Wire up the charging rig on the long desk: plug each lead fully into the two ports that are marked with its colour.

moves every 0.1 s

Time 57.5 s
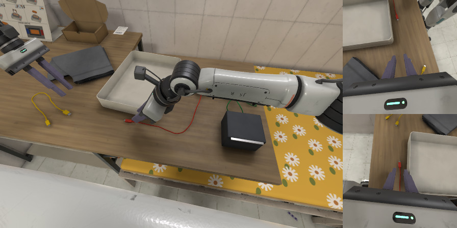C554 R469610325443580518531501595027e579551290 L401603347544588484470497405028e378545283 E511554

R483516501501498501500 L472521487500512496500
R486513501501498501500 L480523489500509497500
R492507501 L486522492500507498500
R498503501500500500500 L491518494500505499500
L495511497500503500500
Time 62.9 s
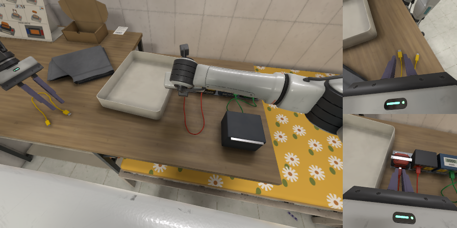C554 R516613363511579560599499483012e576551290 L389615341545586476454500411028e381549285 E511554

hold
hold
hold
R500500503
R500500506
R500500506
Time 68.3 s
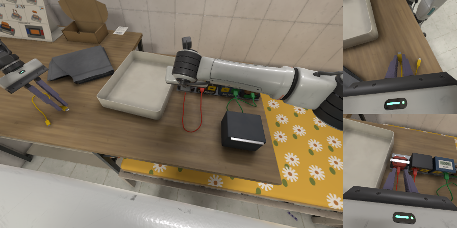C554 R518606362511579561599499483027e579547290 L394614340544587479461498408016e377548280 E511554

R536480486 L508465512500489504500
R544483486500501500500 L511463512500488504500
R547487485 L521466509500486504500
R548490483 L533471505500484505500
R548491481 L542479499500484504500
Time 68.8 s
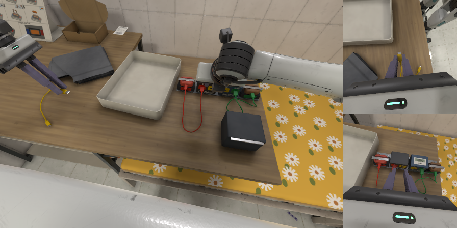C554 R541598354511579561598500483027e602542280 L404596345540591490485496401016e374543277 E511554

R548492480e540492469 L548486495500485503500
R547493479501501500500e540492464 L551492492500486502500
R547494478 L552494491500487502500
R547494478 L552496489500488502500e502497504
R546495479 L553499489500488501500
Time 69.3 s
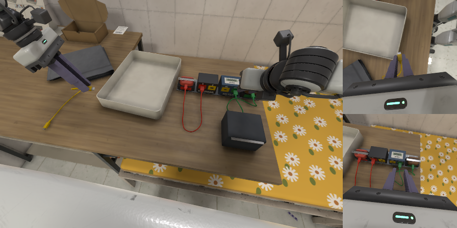C554 R568593342511578562598500482027e623539260 L432591341535594501511497401016e373541275 E511554

R545495479 L552501488501488501500
R544496478500500499500 L552502488501489501500
R543495479 L552501488500489501500
R543496479501501500500 L552502488500489500500
R542496480 L552503489501488500500
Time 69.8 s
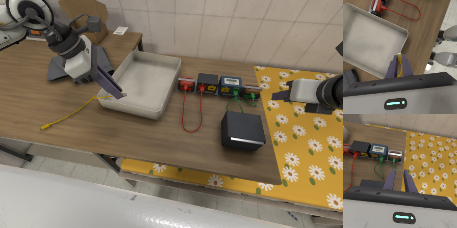C554 R592591330512577563598500482027e635537233 L460592334532594509532498405016e379545285 E511554

R541496480 L552503490501488500500
R541496480 L552504492501487501500e532507532
R538496481 L552504493502486501500e538504533
R523497489 L553504495502486500500
R508499497 L553505498502485499500
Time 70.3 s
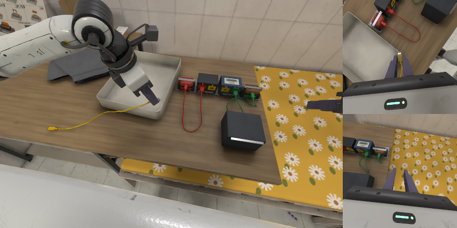C554 R611589321512577563598500482027e637535211 L489594330527594519554502416016e399548303 E511554

L552507501502484499500
L551506504503483499500
L549507508503482498500
L546508512504482498500
L541509517504482497500
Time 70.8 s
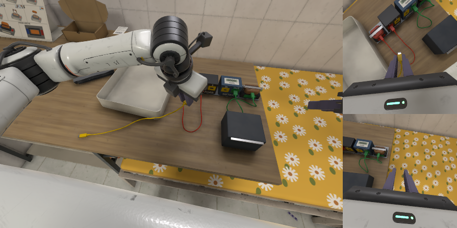C554 R612589321512577563598500481027e637535211 L517598333520593531578504438016e430551313 E511554

L537510521504482497500
L534512523504482496500
L533512525505482496500
L531514526505483496500
L528516525505484496500
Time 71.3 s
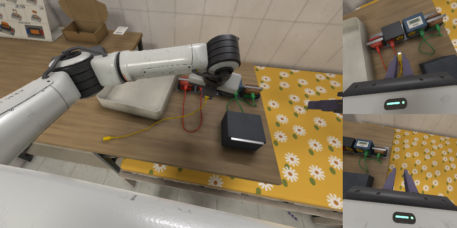C554 R612589321512577563598500481027e637535211 L536604346512589544595503468016e453554313 E511554

L521520523505487496500
L513522520504491497500
L506518518502495498500
L502510516
L500504510500499499500
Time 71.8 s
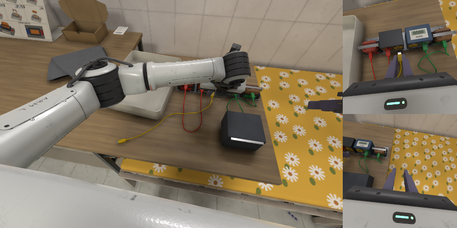C554 R612589321512577563598500481027e637535211 L543613356508586550598501482016e463557309 E511554

L500502503
hold
L500500500
hold
hold
L500499504
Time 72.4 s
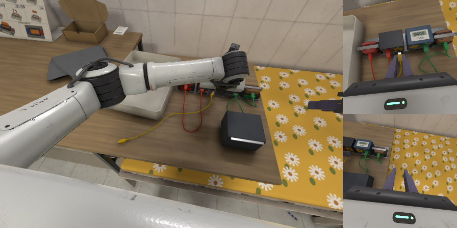C554 R612589321512577563598500481027e637535211 L543614357509586550599500483016e463557309 E511554

L500499508
L501500507
L501500505
L501499504
L501500505
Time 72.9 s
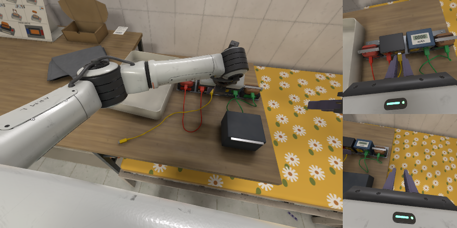C554 R612589321512577563598500481027e637535211 L544613360509586550599500483016e464556309 E511554

L501500507
L501500509
L502500512
L502500513
L501500510
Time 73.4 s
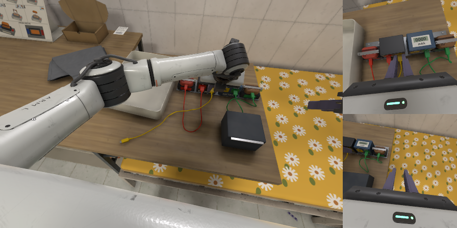C554 R612588321512577563598500481027e637535211 L544614363508587548599500483016e467555309 E511554

hold
hold
L500499506
L500499502
L499499500
L499499499
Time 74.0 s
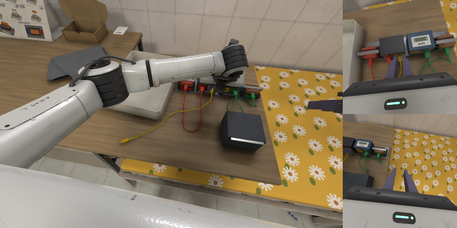C554 R612589321512577563598500481027e637535211 L544613362509586550599500483016e465556309 E511554

hold
hold
L500500500
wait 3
L500500499500500500512
hold
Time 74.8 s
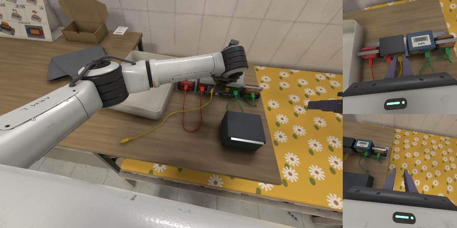C554 R612589321512577563598500481027e637535211 L544614362509586550599500483016e465556309 E511554

hold
hold
hold
hold
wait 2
R483501499497494498500 L497489495
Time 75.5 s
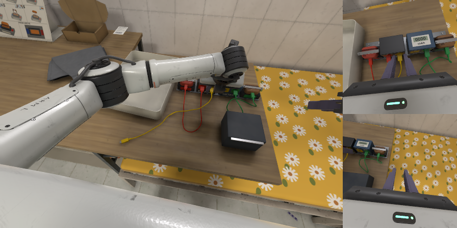C554 R611589321512577562598499482027e637535211 L544613362509586550599500483028e465556309 E511554

R466503497493487496500 L493479490
R460504497492484496500 L482476491
R461505497492484496500 L471478495501500500500
R461504498492483496500 L462481500
R460504498493483497500 L456485503501500500500
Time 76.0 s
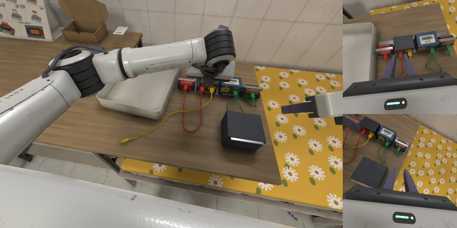C554 R589591319500585552599491514027e637536224 L530601359509585552598500483028e452553313 E511554

R460504497493483498500 L452489505
R461504497493483498500e495498529 L451490504501500500500
R461504498494483498500e494496530 L449492503501500500500
R461504498495483499500 L448493502501500500500
R461504497495483499500 L449493502501500500500
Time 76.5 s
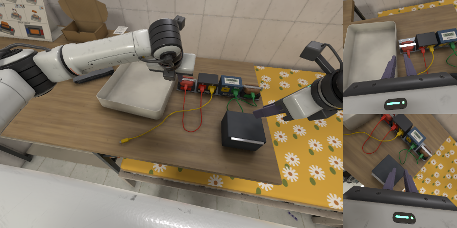C554 R568593318488591540589491546027e633535240 L502596360510583554598499482028e424552312 E511554

R461504497495483500500 L449492501502500500500
R461504498495482500500 L449494500
R461504498496482500500 L449495500501500501500
R461504497497482501500 L450495500501500501500
R461504497497482502500 L451494500502500500500
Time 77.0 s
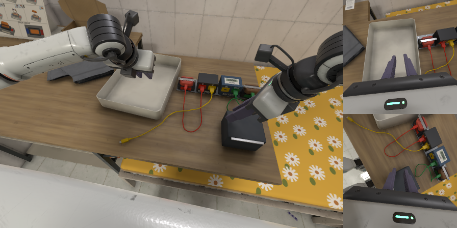C554 R546595316477593527568496573027e626536256 L474592360510582557598500482028e398550302 E511554

R461504498497482502500 L450495500
R460505498497482502500e481502526 L450496499501500500500
R460505497498482502500e481502524 L451495499501500500500
R461504497498482503500e478504524 L453495499502500500500
R461505497498483504500 L453496499
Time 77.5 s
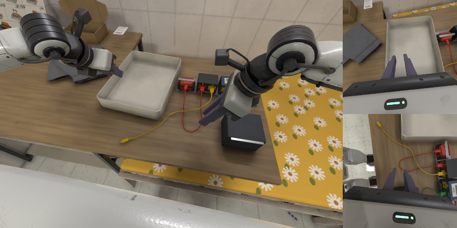C554 R524598315466593512539502592027e615538270 L447590360511580560598500482028e377544282 E511554

R460505498499483504500 L453495500501500500500
R460504498500482504500 L453495500502500499500
R460505497500482505500 L454496499
R459506497500483506500 L455495499501500500500
R459507498500483506500 L456496499502500500500
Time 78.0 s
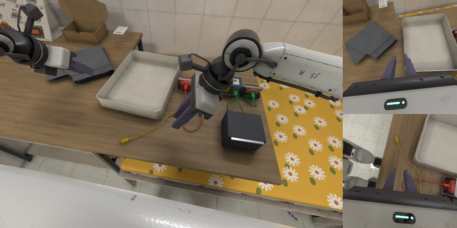C554 R502601313456590498506505600027e601544281 L422587359512578562598500481028e367536261 E511554

R459508497500483506500 L455496499
R458508497501483506500 L459496499501500500500
R458510497501484507500 L475497500
R458512496501486507500
R462514497501488506500
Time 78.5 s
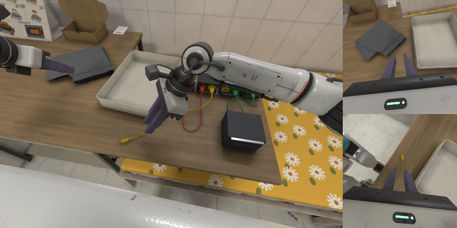C554 R479606311449584483475504597027e582552288 L408585359512577563598500481028e364531250 E511554

R466515497501490505500
R471515497501493504500 L500500500
R476514497502495503500
R480513498501496503500
R484511499501497502500
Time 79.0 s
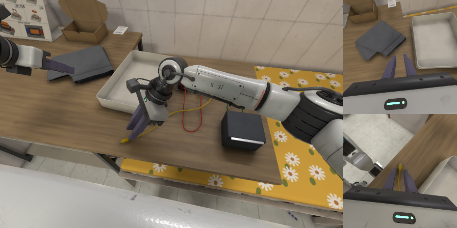C554 R465614310446581478463501593027e569558289 L408585359512577563598500481028e364531250 E511554

R491507499501498501500
hold
hold
hold
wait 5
R500500501
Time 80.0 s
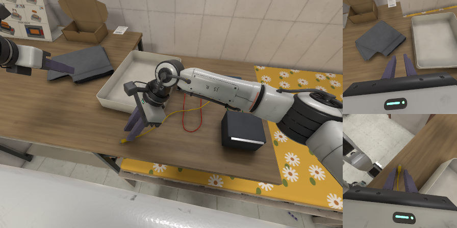C554 R463615309445581478462499593027e567559289 L408586359512577563598500481028e364531250 E511554

hold
hold
hold
R496505497
R493511496
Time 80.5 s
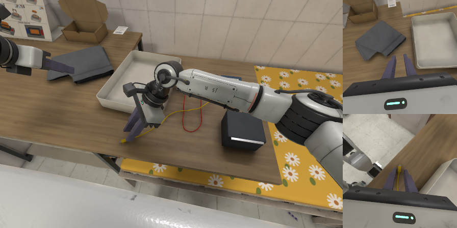C554 R462617309446581478462500592027e566560289 L408585359512577563598500481028e364531250 E511554

R492512496
R492510496
R494508497
R496507499
hold
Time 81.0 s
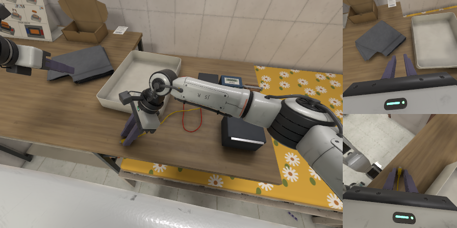C554 R459621308446581478462500592027e563562289 L408585359512577563598500481028e364531250 E511554

R499501499
R500500500500500500472
R500500500
hold
hold
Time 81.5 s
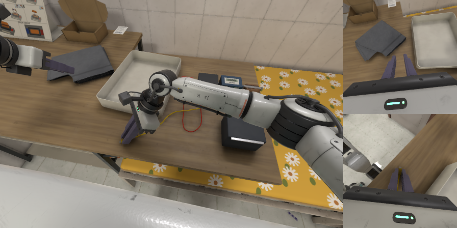C554 R459621307446581478462500592012e563562289 L408586359512577563598500481028e364531250 E511554

hold
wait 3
R502490501499504498500
R505480502499508496500
R509477504499512494500
R512479506498515492500
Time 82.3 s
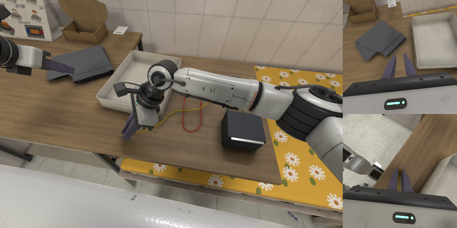C554 R462614309449584484476503597012e565557290 L408585359512577563598500481028e364531250 E511554

R515480508498517492500
R515480507498517493500
R517483508499517494500
R519485509499517494500
R522488510499517494500
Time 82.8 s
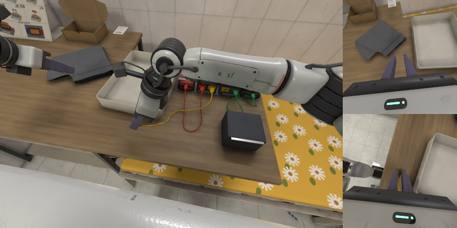C554 R471604313457590498509506599012e571546292 L408586359512577563598500481028e364531250 E511554

R524490510499518494500
R527492511500518495500
R528493512500518495500
R530495512500518496500
R531496512501518496500
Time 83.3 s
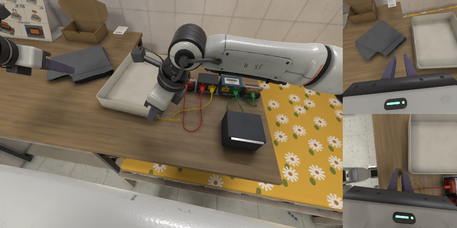C554 R487600320467594511543504590012e580538291 L408586359512577563598500481028e364531250 E511554

R531497512501518496500e518486495
R532496513502518497500e517487495
R533497514502518497500
R533499514502518498500
R534499514503518498500
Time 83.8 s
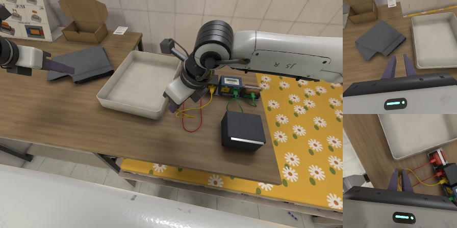C554 R504599327477594525571499570012e590534287 L408586359512577563598500481028e364531250 E511554

R535499514503518498500
R535499514503518499500
R535500514504518500500
R535501514505518500500
R535501514505518500500
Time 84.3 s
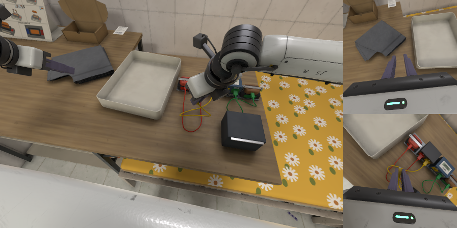C554 R524599335489592538591494542012e600533282 L408586359512577563598500481028e364531250 E511554

R535501515505517500500
R535502515505517501500
R535503514506517502500
R535503514506517502500
R535504515506517502500e512502490
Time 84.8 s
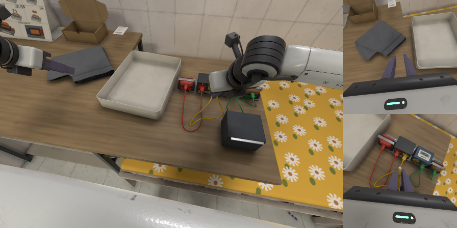C554 R543600343500587549599494509012e609535276 L408586359512577563598500481028e364531250 E511554

R534507516507517502500
R531511516508516503500
R527516515507514503500
R517521514505510502500
R506523512503505501500
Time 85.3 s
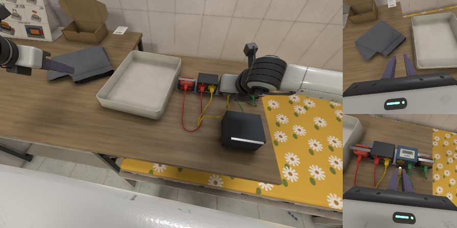C554 R557608351509581557599500484012e613541272 L408585359512577563598500481028e364531250 E511554

R502518512501502500500
R502511512500501500500
R501505508
hold
hold
hold
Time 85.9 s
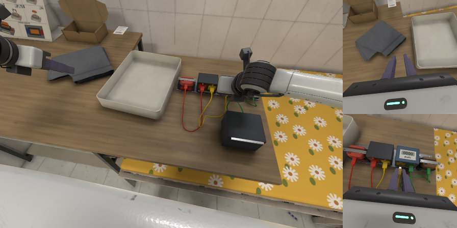C554 R557613355510581557599500483012e610544274 L408586359512577563598500481028e364531250 E511554

hold
R501499504
R501499507
R500500507
R500500505
